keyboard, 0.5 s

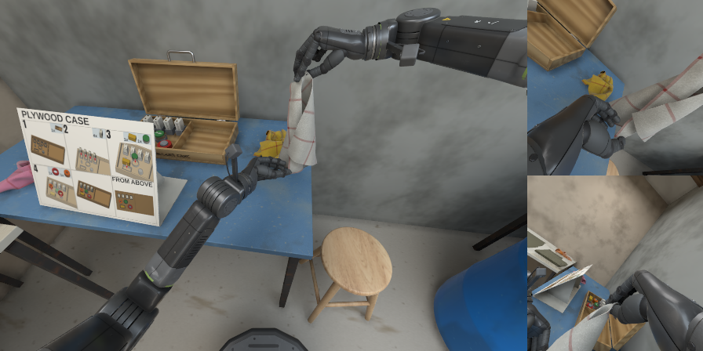R 82 188 492, -63 77 11, -76 -64 14, 0, tips 15 42 124, 24 47 125, 6 48 126, -10 43 56, -22 42 51. L 58 418 425, 94 24 24, 30 -24 -92, 26, tips 15 -27 124, 21 -67 125, 4 -68 126, -12 -68 122, -28 -70 109. Base. Head 0 42. Camera 560, 0 73 69, 100 0 0

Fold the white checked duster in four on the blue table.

L> d28 f6 w7
